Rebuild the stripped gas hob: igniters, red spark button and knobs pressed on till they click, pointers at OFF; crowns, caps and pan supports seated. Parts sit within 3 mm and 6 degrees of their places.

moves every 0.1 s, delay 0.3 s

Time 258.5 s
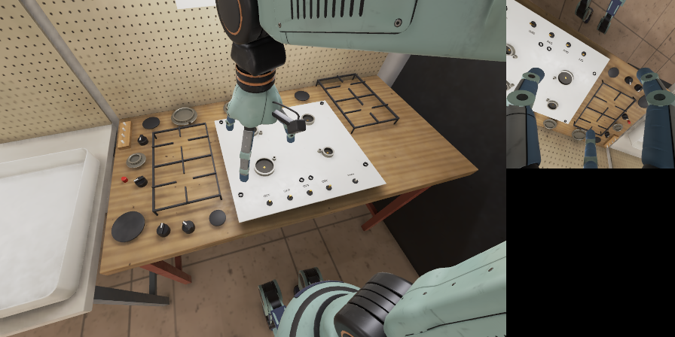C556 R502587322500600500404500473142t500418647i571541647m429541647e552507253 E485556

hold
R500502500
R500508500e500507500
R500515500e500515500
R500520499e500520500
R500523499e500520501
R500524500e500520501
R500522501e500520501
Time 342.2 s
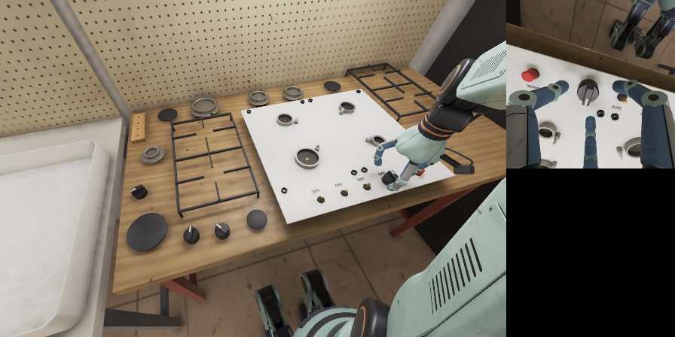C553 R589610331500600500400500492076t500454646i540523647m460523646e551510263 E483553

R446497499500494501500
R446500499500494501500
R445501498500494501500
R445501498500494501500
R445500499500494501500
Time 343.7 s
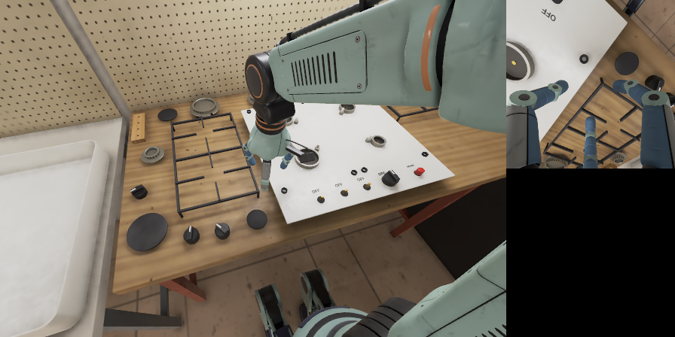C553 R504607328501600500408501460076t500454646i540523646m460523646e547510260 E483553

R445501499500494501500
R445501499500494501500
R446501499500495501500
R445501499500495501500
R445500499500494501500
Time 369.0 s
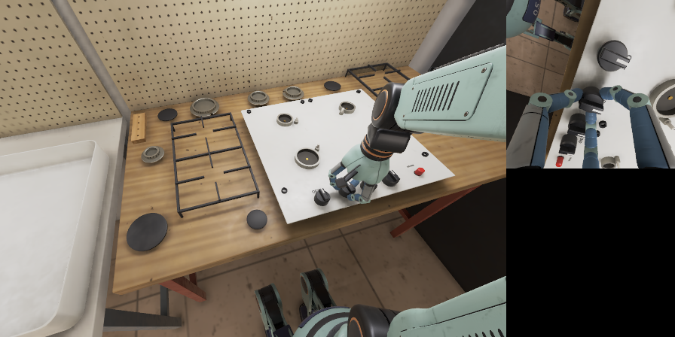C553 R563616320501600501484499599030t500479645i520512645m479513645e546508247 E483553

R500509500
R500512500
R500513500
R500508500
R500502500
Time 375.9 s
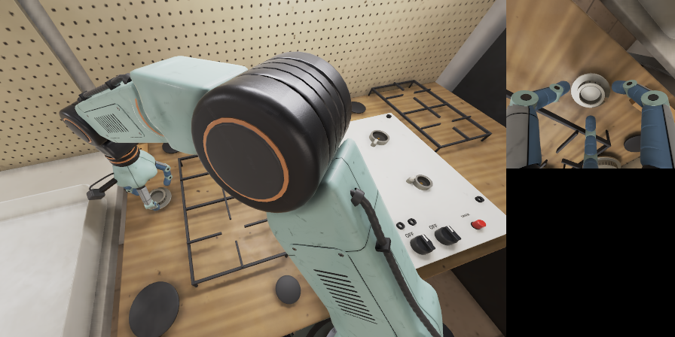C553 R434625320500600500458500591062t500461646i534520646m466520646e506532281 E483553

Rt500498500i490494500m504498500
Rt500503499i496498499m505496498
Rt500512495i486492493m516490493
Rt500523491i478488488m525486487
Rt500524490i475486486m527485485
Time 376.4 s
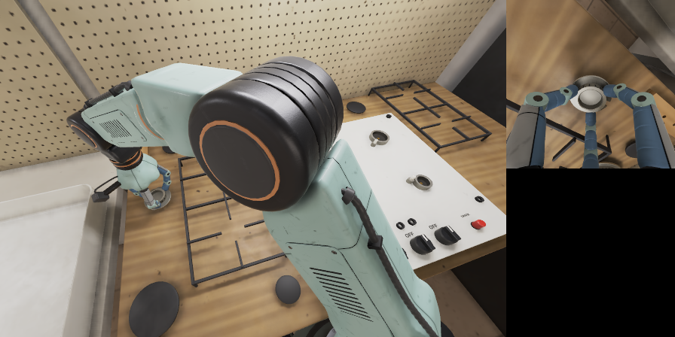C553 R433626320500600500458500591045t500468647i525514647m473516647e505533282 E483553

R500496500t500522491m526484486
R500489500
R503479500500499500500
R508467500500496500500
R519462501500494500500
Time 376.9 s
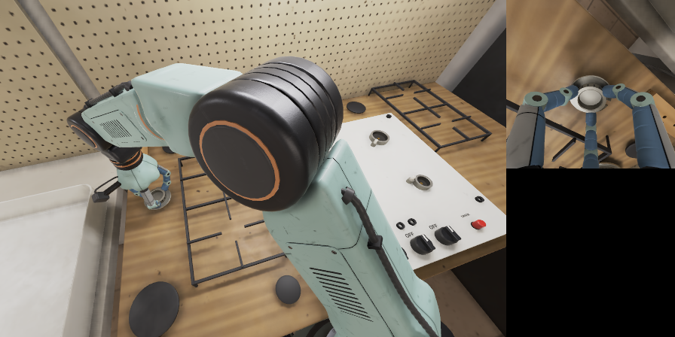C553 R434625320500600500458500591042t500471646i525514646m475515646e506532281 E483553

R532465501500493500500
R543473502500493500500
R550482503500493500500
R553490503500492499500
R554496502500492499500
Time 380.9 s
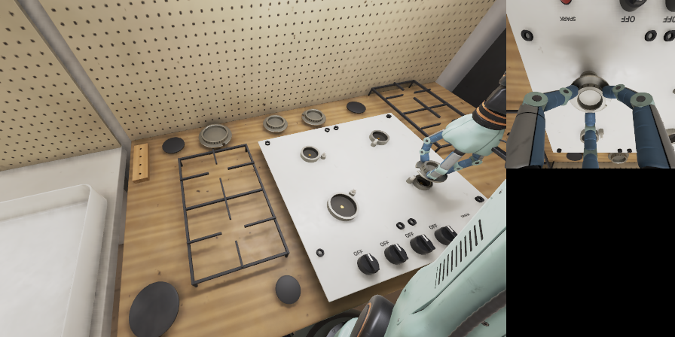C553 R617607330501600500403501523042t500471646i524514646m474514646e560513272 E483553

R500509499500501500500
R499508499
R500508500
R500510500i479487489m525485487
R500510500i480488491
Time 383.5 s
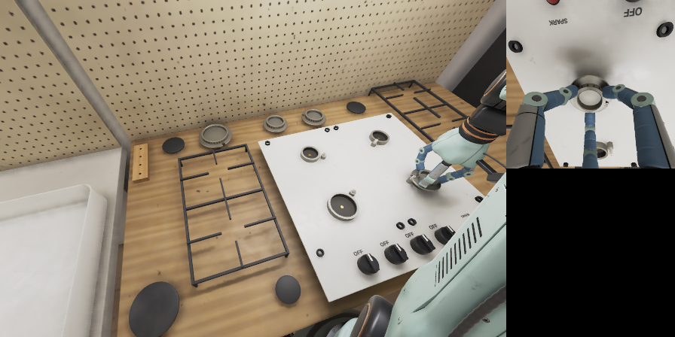C553 R618615329505600500405504531042t500470646i524514645m474514646e561514273 E483553

Rt500520492i473487485
Rt500516495i479490490m519487492
Rt500505498i492496497m507495498
R500500500t500499500i501500500m499500500
Rt500497500i503502500m498502500
R500500500t500496500i504503500m496503500
R500498500t500483500i516509501m485509500
R499496501t500473499i525514501m472517499
R496489505500501500500t500475500i524514501m476515500
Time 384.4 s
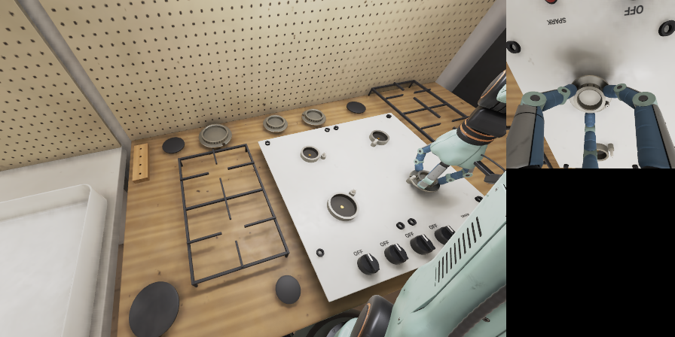C553 R618615329505600499405505531050t500466647i528516645m471516646e561514273 E483553

R491484513500502500500m486509500
R482485526500503500500
R473490538500504501500
R469495544501505501500
R468498545501505501500
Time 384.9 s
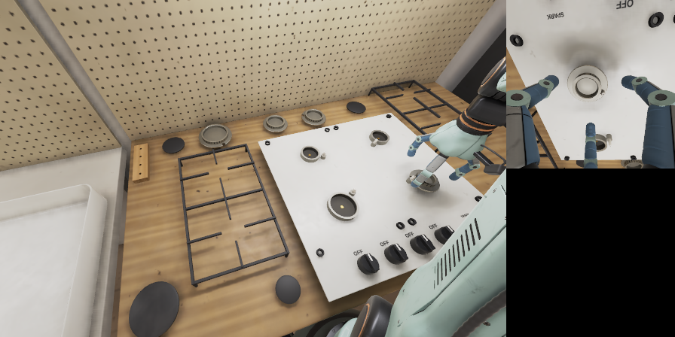C553 R614609335505600499406505534107t500438647i553531647m446531646e560514273 E483553

R468499545501505501500
R468500545501505501500
R468500545501505501500
R468500545501505502500
R468501545501505502500
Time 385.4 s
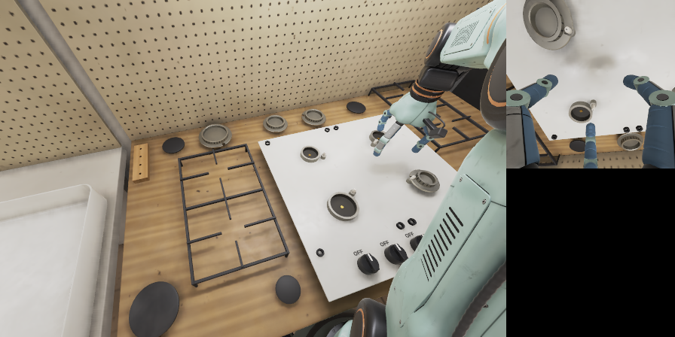C553 R596608359504600499410504543108t500438647i553531646m446531646e560518284 E483553

R468501545501505501500
R468500545501506501500
R468501546501506501500
R469503545501505501500
R469506545501505502500
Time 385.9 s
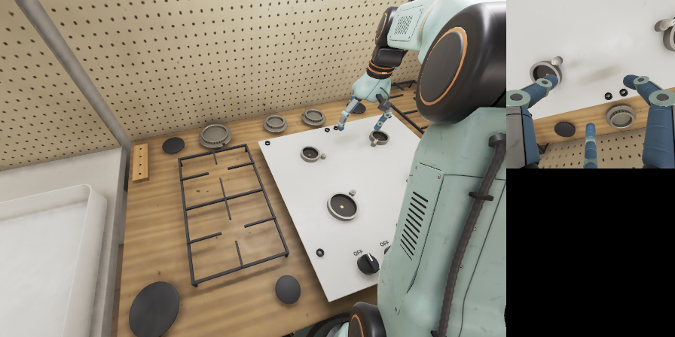C553 R578608383502600499415502552108t500438647i553531646m446531646e559529300 E483553

R470512543501505502500
R473519539501505501500
R481524527501504501500
R490524515501502501500
R497514506501501500500
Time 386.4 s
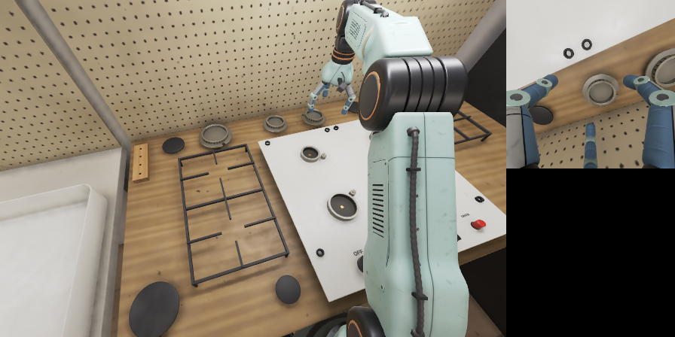C553 R561614407501600499421501561108t500438647i553531646m446531646e556552319 E483553

hold
hold
hold
R500500500
R500504500t500513500i490494500m511494500
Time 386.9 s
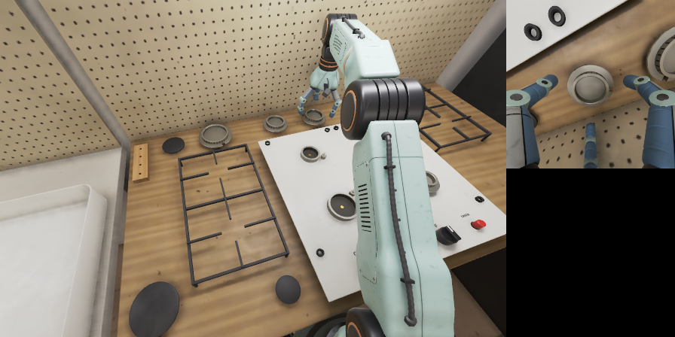C553 R559620410500600500422500562108t500438647i553531646m446531646e555558323 E483553

R500511500i489494500
R501515500i490494500m510494500
R501515499t500504500i490494500m510494500
R500512499t500502500i490494500m510494500
R500507500t500503500i490494500m510494500
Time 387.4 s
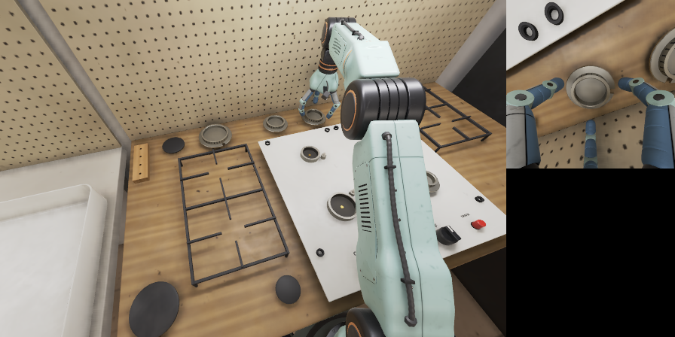C553 R559624410500600500422500562086t500450647i544526646m455526646e555558323 E483553

R500503501t500511500i490494500m510494500
R500501500t500512500i494496500m499500500
Rt500512500i501501500
Rt500504499i494496498m508496498
Rt500510497i482489494m522488494
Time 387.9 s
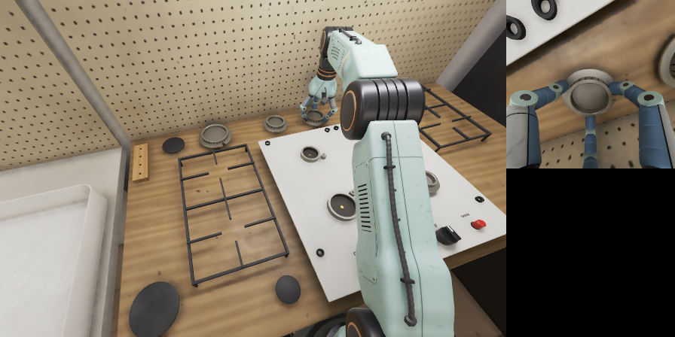C553 R559627410500600500422500562064t500458647i533519647m466520647e555558323 E483553

Rt500516494i471484488m532482487
Rt500520493i469485487m532482486
R500497500m531484487
R501491500i470487488
R503482498500497501500m530485488
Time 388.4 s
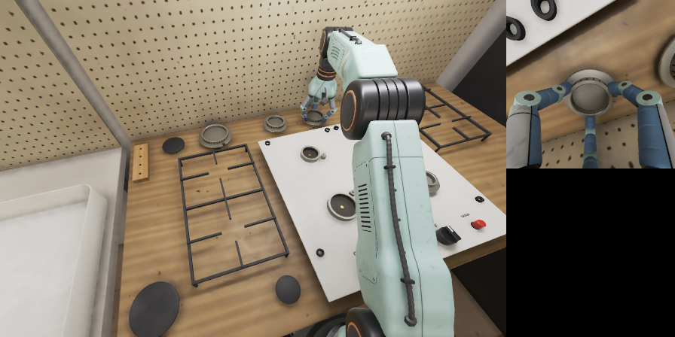C553 R559627410500600500422500562061t500460646i533517646m466519646e555558323 E483553

R506474495500491501500
R514471488500485500500
R523472480500480500500
R531476473500478500500i469487487
R535482470500477500500
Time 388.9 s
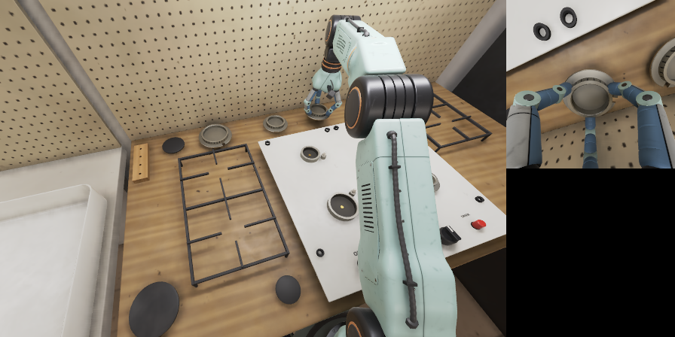C553 R562617407500600500414500552060t500461646i532518646m466519646e557553320 E483553

R536488469500477499500i469488487m531486487
R537492469500477499500
R537494469499477500500
R537495468499477500500
R537495469500478499500
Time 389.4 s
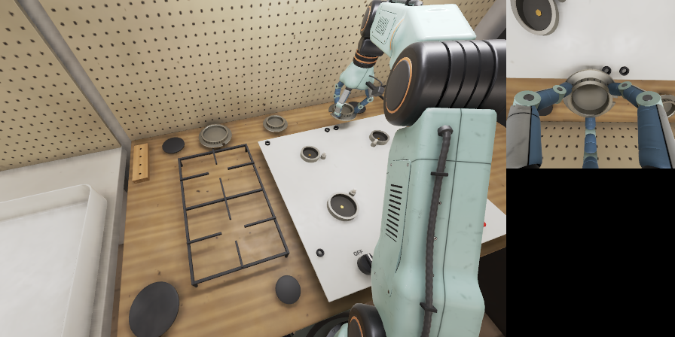C553 R583608390499600501400499507060t500462646i532519646m466519646e562536307 E483553

R536495469500478499500
R532496473500481499500
R524497480499486500500t500518495i469488488m532487488
R515498488499491500500
R506499495
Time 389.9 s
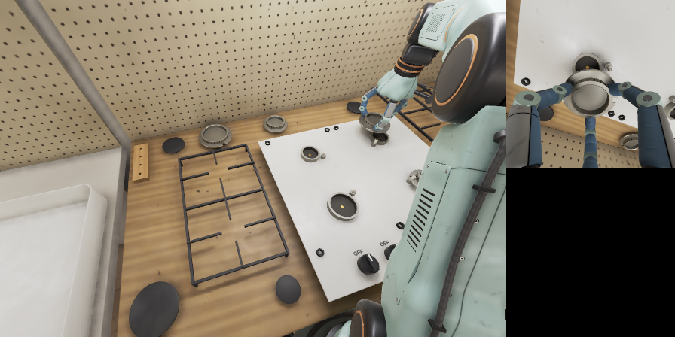C553 R602606375500600500405500469060t500462646i532519646m466520646e567528297 E483553

hold
hold
R500508501500495500500
R500516501500490501500i469489487m532486487
R500516501500492501500
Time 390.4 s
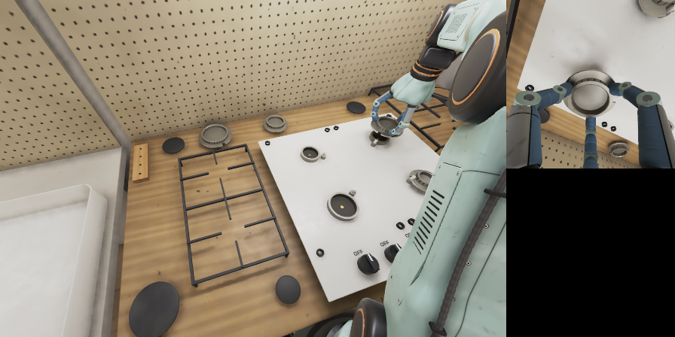C553 R605606373499600500407499464060t500462646i532519646m466520647e568527295 E483553

R500512500
R500509499
R500507499500500500500
R500506500
R500507500t500516495i469489487m533487487
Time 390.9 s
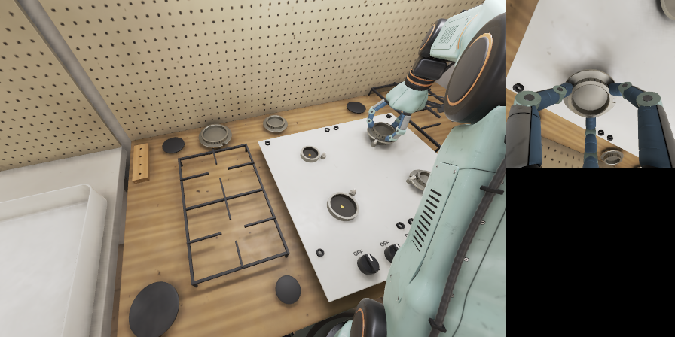C553 R605613373498600500411498455060t500462646i532519646m466520647e569528297 E483553

hold
R500501500
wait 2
Rt500508498i484494495m518493495
R500500500t500499500i499500500m501500500
Rt500498500i502501500m498501500
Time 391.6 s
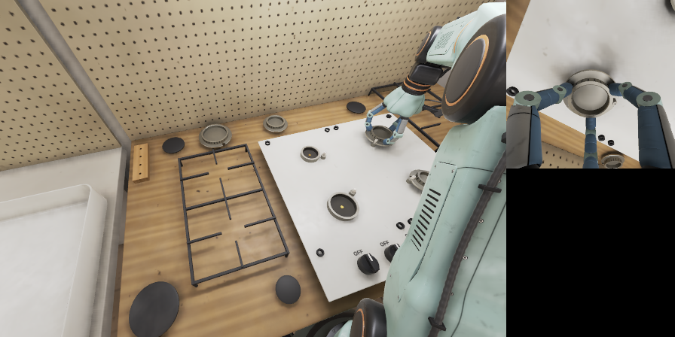C553 R605615373498600499411498454064t500460646i533520646m464521647e569529298 E483553

R500499500t500496500i503502500m497502500
R500498500t500490500i510506500m492505500
R499495500t500477500i522513499m481511499
R494489502t500481501i519510500m484509500
R485484505500499500500i512506500
R470486510t500497500
R456491515500499500500
R449495517500498500500
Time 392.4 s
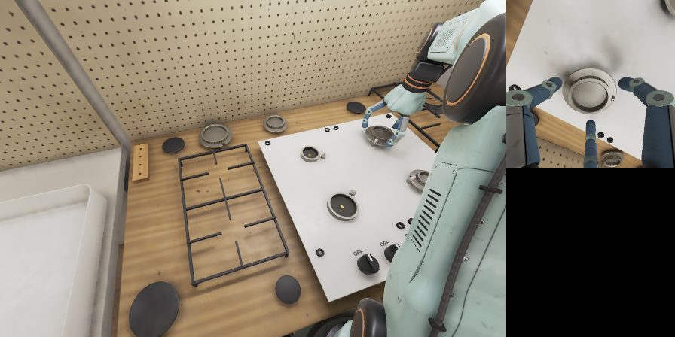C553 R602611374498600500411498454107t500438647i554531647m447531647e567528297 E483553

R448497518
R449498518500499500500
R448500518500498500500
R448500518
R448500518
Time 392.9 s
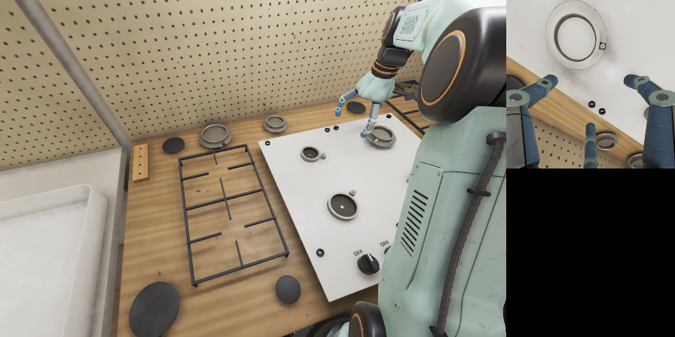C553 R575608382499600499412499452109t500438647i554531647m446531647e558528299 E483553

R449500517501498501500
R449501517
R448503518500498500500
R449506518
R451513517500499500500
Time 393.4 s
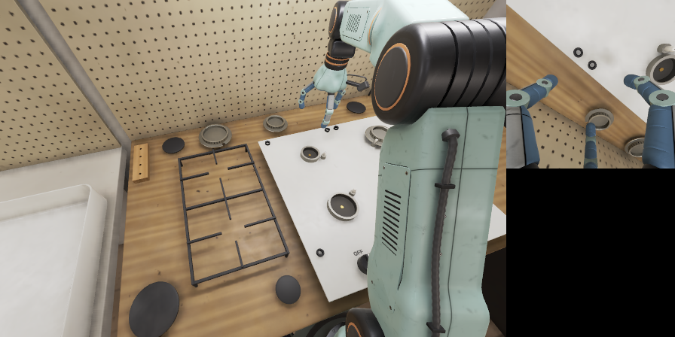C553 R550608391500600500414500449109t500438647i554531647m446531647e549534305 E483553

R456519515501498500500
R470524510
R484523505
R495514502500500501500
R499505501
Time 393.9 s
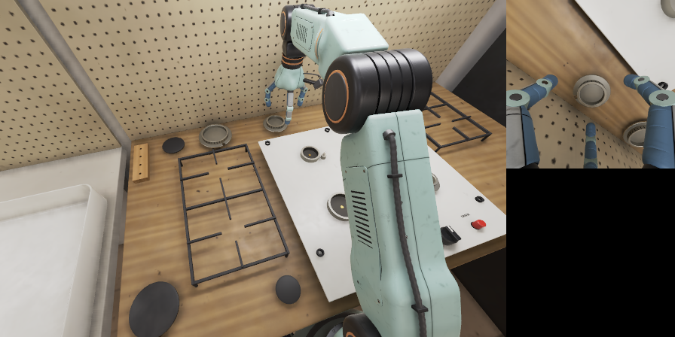C553 R524614399501600500415500447109t500438647i554531647m446531647e539546314 E483553

hold
hold
hold
hold
R500507501t500515500i490494500m510494500
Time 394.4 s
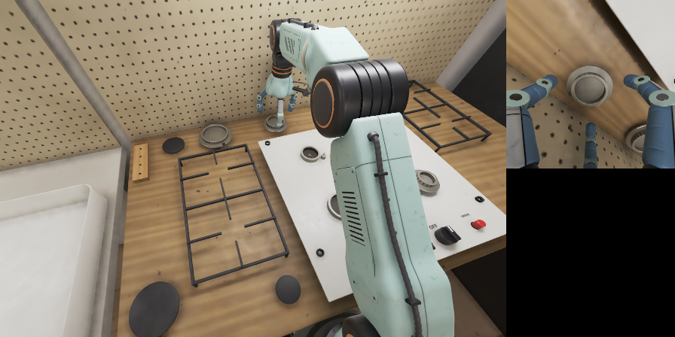C553 R522620400500600500415500447109t500438647i554531647m446531647e539547315 E483553

R500514501
R500516501t500512500i490494500m510494500
R500513501t500503500i490494500m510494500
R500509500i490494500m510494500
R500505500t500502500i490494500m510494500
R500502500t500511500i489494500m511494500
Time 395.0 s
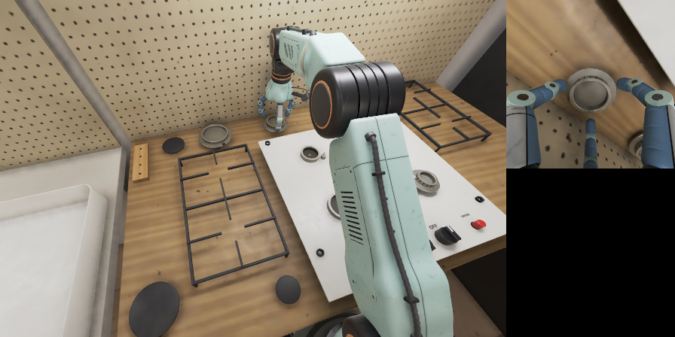C553 R522626400500600500415500447082t500452647i543525647m457525647e538549316 E483553

Rt500512500i490494500m507496500
Rt500512500i500501500m499501500
Rt500504499i494497498m507497498
Rt500511497i483490494m519490494
Rt500518494i472483488m529483488
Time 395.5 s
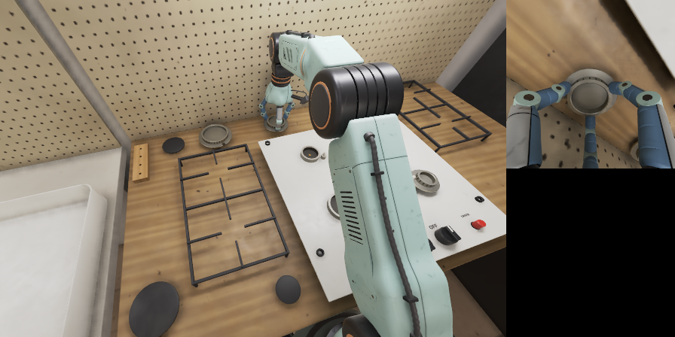C553 R522627400500600500415500447063t500461647i534520647m465520647e538549316 E483553

R500499500t500522493i470482487m531482487
R500493500i470484487m529483487
R500485499500502500500
R502479496500509500500
R504475492500517500500
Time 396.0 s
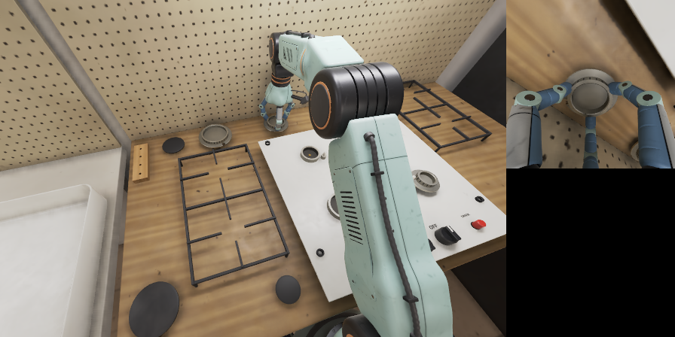C553 R522625400500600500415500447060t500461647i533518646m467519647e538549316 E483553

R509474482500526500500
R513474473500532500500
R516479466500534500500
R518484462499535500500
R520489461499535500500
